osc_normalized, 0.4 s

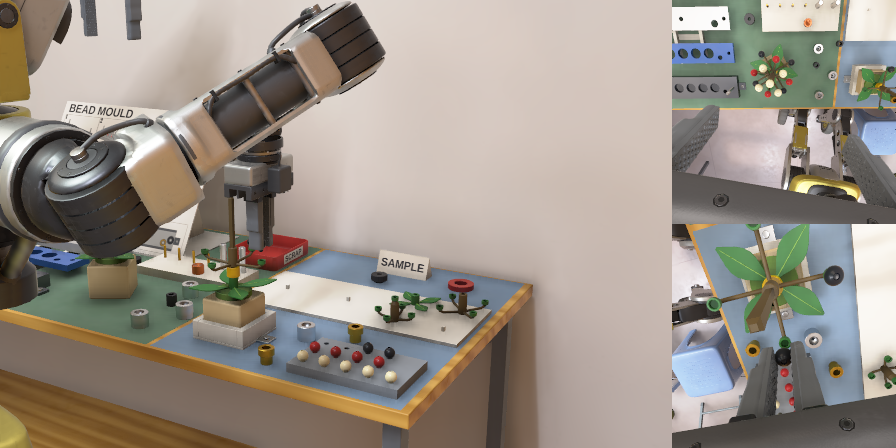R 421 -38 155, 0 0 -100, 97 23 0, 14. L 400 280 442, 0 0 -100, 0 -100 0, 110. Base. Camera -400 -930 527, 71 65 -28, 67 -74 0

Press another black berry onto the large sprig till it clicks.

[0.009, 0.003, -0.069, 0.000, 0.000, 0.000, 0.87, 0.000, 0.000, 0.000, 0.000, 0.000, 0.000, -1.00, 0.000, 0.000, 0.000]
